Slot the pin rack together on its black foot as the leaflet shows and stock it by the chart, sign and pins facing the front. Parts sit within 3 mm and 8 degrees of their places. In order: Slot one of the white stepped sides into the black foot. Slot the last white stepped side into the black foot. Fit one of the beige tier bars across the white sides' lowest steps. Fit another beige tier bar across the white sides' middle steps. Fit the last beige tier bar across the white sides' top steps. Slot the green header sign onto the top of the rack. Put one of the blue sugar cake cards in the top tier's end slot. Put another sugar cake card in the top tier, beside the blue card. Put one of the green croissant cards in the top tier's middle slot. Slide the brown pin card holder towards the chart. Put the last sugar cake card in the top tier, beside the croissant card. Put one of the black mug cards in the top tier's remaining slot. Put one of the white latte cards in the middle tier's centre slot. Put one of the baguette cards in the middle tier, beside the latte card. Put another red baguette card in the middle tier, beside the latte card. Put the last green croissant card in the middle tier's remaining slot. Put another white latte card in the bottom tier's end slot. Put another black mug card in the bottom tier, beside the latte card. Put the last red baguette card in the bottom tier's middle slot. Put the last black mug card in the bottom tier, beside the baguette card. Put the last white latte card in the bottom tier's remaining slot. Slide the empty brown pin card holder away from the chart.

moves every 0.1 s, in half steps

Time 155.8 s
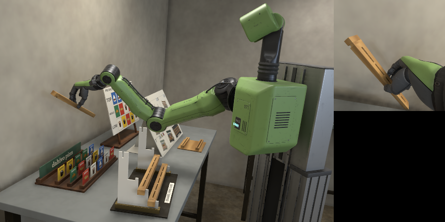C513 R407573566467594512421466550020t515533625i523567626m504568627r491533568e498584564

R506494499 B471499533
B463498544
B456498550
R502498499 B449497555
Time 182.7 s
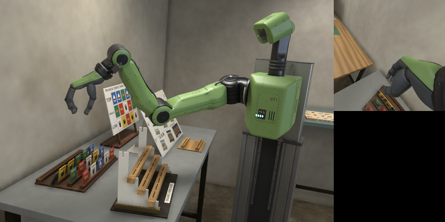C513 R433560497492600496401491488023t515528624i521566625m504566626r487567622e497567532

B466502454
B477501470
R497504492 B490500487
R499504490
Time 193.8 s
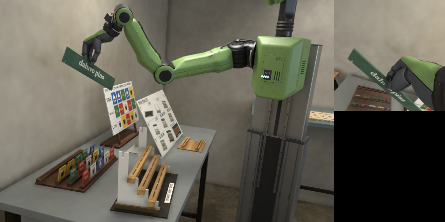C513 R430525533490598481410500543000t516541624i521554625m505554624r487558622e499531563

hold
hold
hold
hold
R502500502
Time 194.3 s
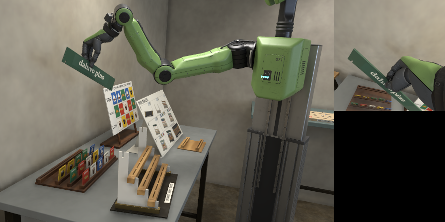C513 R430525534490598481410500543000t516541624i521554625m505554624r487558622e499531563

R500506504500502498500
R499514508502504496500
R497522512502504496500
R497528514504506496500
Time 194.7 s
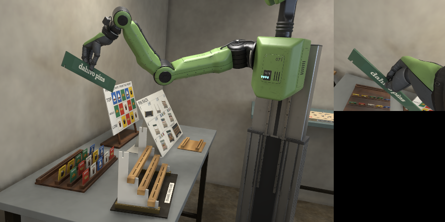C513 R429529536492598483411501546000t516541624i521554625m505554624r487558622e499532564

R498532518505506494500
R498534520505508494500
R496536520505508494500
R498536522505508494500
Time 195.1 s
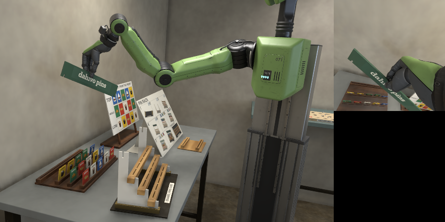C513 R428537540496599486414503551000t516541624i521554625m505554624r487558622e500534567

R498536522507508495500
R500534524507508495500
R500534524507508495500
R500532524505508494500
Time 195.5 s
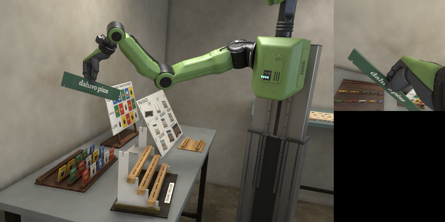C513 R428545545499600491417504556000t516541624i521554625m505554624r487558622e500537570

R500534524507508495500
R502534524506508497500
R501532526506508497500
R501530526506508497500
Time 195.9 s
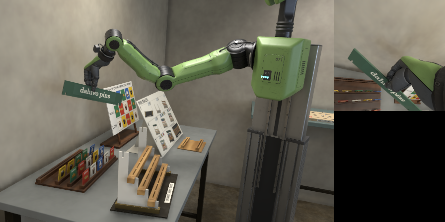C513 R428552551502600495421504561000t516541624i521554625m505554624r487558622e501540573

R502530524505508494500
R502524520504508496500
R502520518504506496500
R503514512
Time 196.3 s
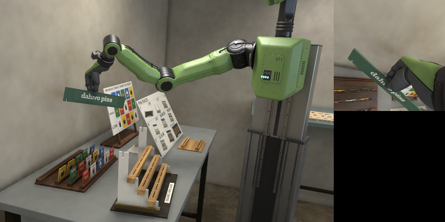C513 R428558555505600498424505565000t516541624i521554625m505554624r487558622e502541575

R501506508502502500500
R502502504
hold
hold
hold
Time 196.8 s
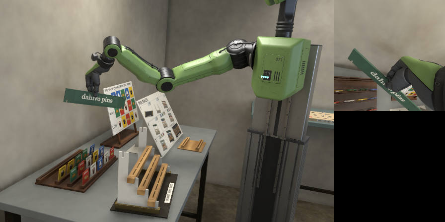C513 R428558556504600499425504566000t516541624i521554625m505554624r487558622e502542576

B497500503
B487500510
B473500520
B459499529
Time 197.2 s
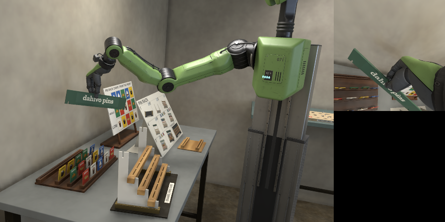C513 R431559553505600499423504563000t516541624i521554625m505554624r487558622e505542577

B449498537
R506494503 B443498542
R502498498 B440498543
B441498544
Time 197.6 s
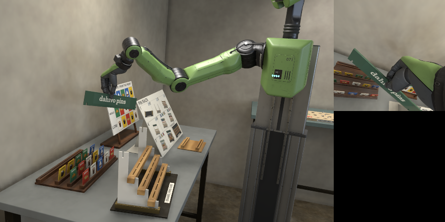C513 R448558550504600499415504553000t516541624i521554625m505554624r487558622e517542582

B446498541
B455499535
B466499526
R497502497501500498500 B479500516
